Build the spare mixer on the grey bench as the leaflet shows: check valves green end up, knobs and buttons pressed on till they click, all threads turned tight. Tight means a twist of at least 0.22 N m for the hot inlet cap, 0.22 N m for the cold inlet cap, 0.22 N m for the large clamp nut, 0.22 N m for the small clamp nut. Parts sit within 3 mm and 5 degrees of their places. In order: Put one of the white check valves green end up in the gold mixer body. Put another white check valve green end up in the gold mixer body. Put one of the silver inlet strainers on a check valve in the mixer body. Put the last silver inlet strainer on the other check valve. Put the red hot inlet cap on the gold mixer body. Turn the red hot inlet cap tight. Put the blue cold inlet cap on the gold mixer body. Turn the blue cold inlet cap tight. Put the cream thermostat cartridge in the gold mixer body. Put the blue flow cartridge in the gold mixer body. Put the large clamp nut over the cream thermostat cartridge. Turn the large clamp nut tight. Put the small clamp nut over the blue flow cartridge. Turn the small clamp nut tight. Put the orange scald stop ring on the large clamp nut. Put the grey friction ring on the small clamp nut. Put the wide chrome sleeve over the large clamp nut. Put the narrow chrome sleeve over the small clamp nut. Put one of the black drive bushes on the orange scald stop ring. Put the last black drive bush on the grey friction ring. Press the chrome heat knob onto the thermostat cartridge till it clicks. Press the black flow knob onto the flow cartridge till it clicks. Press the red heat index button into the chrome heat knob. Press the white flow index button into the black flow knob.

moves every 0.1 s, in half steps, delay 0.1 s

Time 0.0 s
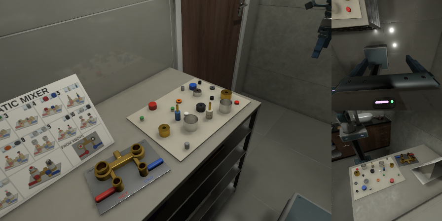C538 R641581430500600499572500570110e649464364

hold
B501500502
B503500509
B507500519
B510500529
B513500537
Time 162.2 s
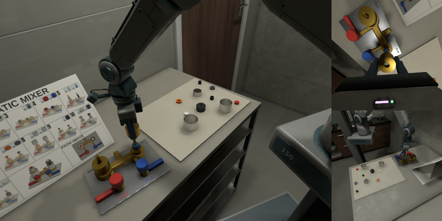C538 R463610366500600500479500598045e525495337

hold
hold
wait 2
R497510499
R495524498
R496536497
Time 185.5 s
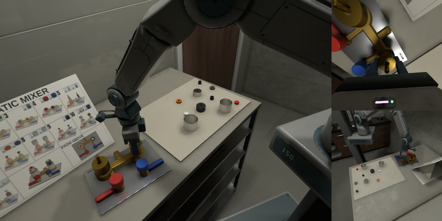C538 R463629366500600500498500600045e517507336

R496500500497610499500
R496500500498610501500
R496500500498610501500
R496502500498610501500
R498502501498610501500
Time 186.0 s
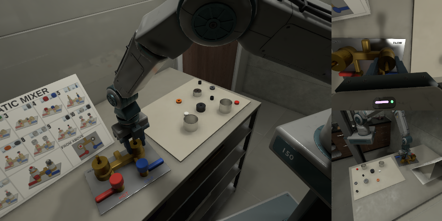C538 R463629366500600500582499557045e515511327

R498502501498610501500e491522462
R498502501498608501500
R498502501500594500500
R498502501500578500500
R499502503500562500500
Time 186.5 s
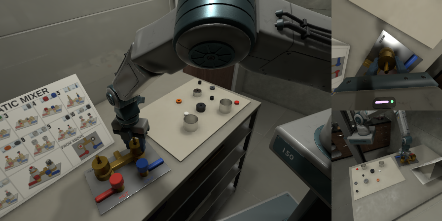C538 R462629365500600500594500466045e513516318

R498502501500548500500
R500502500500530500500
hold
hold
R501500502500510500500
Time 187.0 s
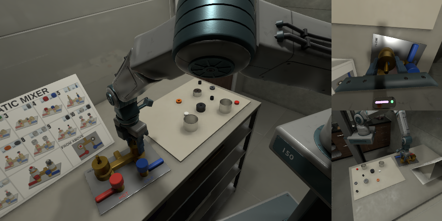C538 R462629366500600500577500437045e512517316

R501500502500522500500
R500500500500544500500
R500502500500560500500
R497500499500548500500
hold
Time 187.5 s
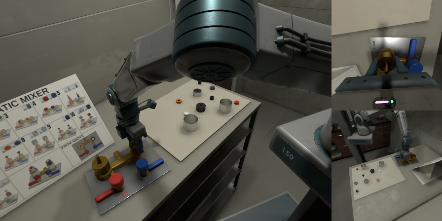C538 R462629366500600500559500419046e512519314

hold
R500500500
R500500500500504500513
hold
hold
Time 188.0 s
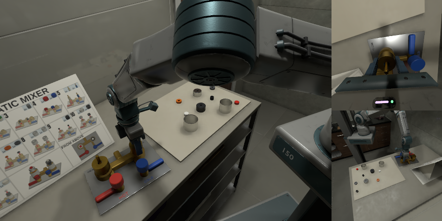C538 R462629366500600500551500414058e512519313

hold
R500498500
R500484500
R500464500
R500440500
